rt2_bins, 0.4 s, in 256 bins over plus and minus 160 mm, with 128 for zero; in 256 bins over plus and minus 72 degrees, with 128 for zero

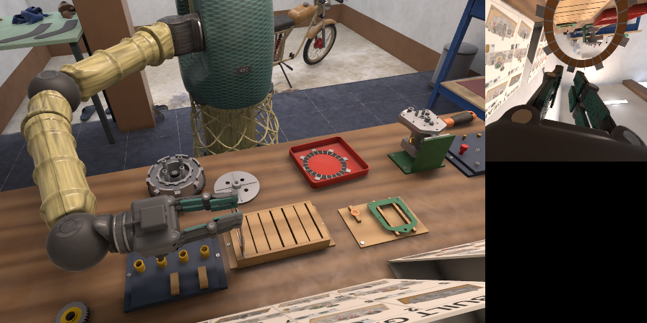R 945 -249 146, 7 100 1, -92 7 38, 22. Base. Camera 1266 -307 529, -73 19 -65, 29 96 -4

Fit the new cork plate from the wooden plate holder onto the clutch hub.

0 128 130 129 128 128 128 204 128 128 128
